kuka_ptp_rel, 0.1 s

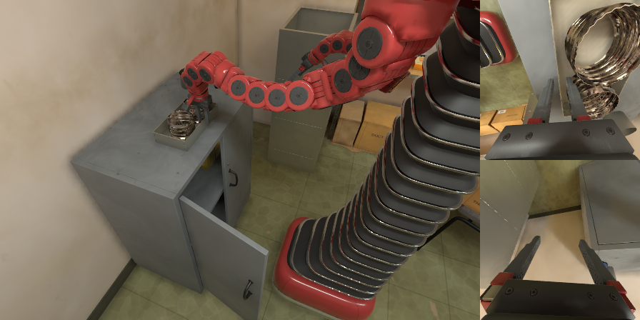R joints 61 0 29 35 65 -27 6, 407 -454 957, 54 -20 -82, 34 94 0, 80. L joints -40 17 24 13 42 -33 -77, 664 14 950, 10 -22 -97, 100 0 10, 25. Torso joints 814. Camera 180 779 1616, 28 -65 -71, -92 -39 -1

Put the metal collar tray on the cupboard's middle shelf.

R: PTP_REL {A1 0.17, A2 -0.01, A3 0.00, A4 0.04, A5 0.05, A6 -0.01, A7 -0.01}
L: PTP_REL {A1 0.29, A2 0.53, A3 -0.46, A4 -0.69, A5 -1.36, A6 0.18, A7 -1.06}
